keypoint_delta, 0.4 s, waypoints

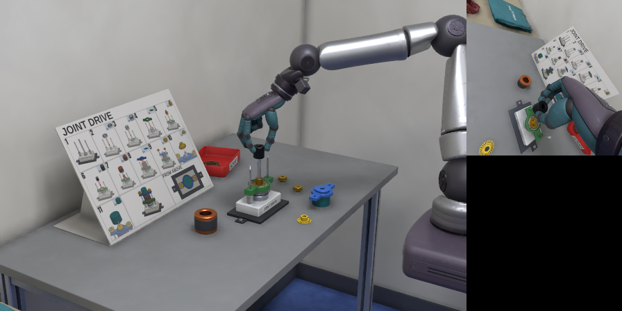R 61 556 1562, 0 100 0, -99 0 -12, 20, tips 15 27 124, 24 61 125, 7 63 125, -10 42 56, -22 42 51. Base. Camera 749, 0 35 94, 100 0 0

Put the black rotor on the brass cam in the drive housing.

R505504549485500496514500503t500510498i499495499m500495498r500500500l500500500 B500500500
